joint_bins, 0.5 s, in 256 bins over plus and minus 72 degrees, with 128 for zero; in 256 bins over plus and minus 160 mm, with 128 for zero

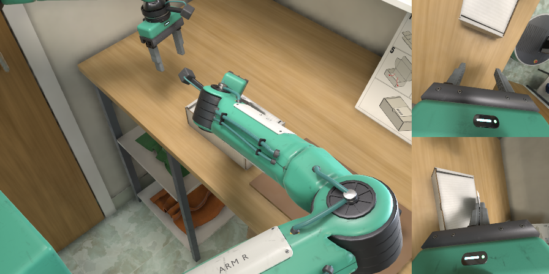R joints 103 27 -109 108 44 -46 8, 671 16 166, 69 42 -59, 67 -5 74, 0. L joints 111 38 -116 82 115 -76 -48, 678 242 151, -1 -15 -99, -100 -9 2, 70. Torso joints 547. Base. Camera 122 -513 909, 42 50 -76, 69 -72 -9

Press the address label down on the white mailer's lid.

121 129 128 133 117 124 135 0 119 97 130 94 134 111 115 60 129 128 128 128
